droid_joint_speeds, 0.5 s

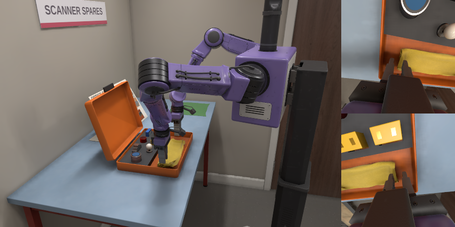R joints 117 -10 20 91 -15 -33 33, 479 -59 861, -1 5 -100, 25 -97 -5, 24. L joints 108 45 37 116 -81 -54 97, 409 208 861, 1 -4 -100, 26 -97 4, 24. Torso joints 830. Base. Camera -108 1032 1453, 47 -81 -36, -87 -49 -2

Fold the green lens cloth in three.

[0.36, 0.16, -0.08, 0.36, 0.09, 0.01, 0.19, 0.68, 0.15, -0.25, 0.17, 0.18, 0.21, -0.18, -0.02, 0.68, 0.000, 0.000, 0.000, 0.000]
